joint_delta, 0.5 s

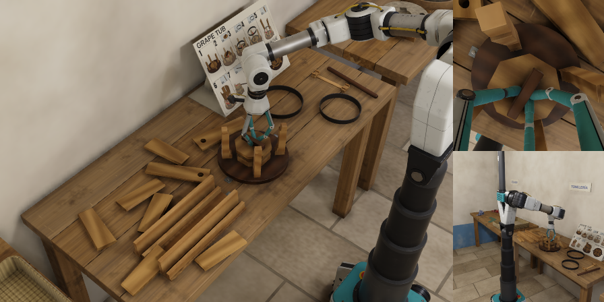R joints 70 12 -94 62 -104 75 -37, 560 42 85, 0 0 -100, 0 -100 0, 9, tips 0 -20 198, 5 5 196, -5 5 196. Torso joints 523. Base. Camera -275 1189 1459, 45 -54 -71, -77 -64 0

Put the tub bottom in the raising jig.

R487500497488494481488518t500535486i491474490m509474490 B500500500
